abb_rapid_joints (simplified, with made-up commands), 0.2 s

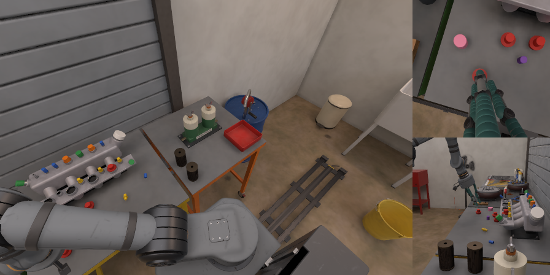R joints -59 2 52 113 65 -15 -63, 441 479 923, 37 20 -91, 83 -52 22, 23. Torso joints 880. Base. Camera 2 121 1710, 52 -40 -76, -61 -79 0
MoveAbsJ [-58.6,2.2,51.8,112.6,65.1,-14.9,-63.1], v10, fine, tool0;
g_MoveTo 23.1;
Set_torso [879.6];
Set_base [0.0,0.0,0.0];

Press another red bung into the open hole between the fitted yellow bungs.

MoveAbsJ [-57.7,1.4,53.7,110.7,63.0,-14.1,-61.4], v60, fine, tool0;
g_MoveTo 22.5;
